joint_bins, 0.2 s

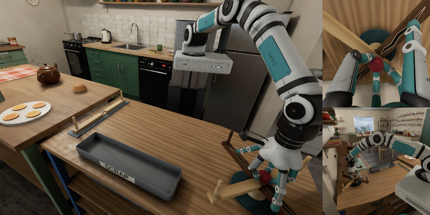R joints -20 63 63 0 53 -81, 701 237 91, 0 0 -100, -19 98 0, 28, tips 0 -22 145, 100 -33 140, 13 17 145, -13 19 146, -89 -29 145. Torso joints 822. Camera 1040 -64 510, -85 -10 -52, -15 99 4

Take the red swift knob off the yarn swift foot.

128 127 129 128 128 125 22 128 127 128 128 128 128 129 129 129 128 129 129 128 128 128 128
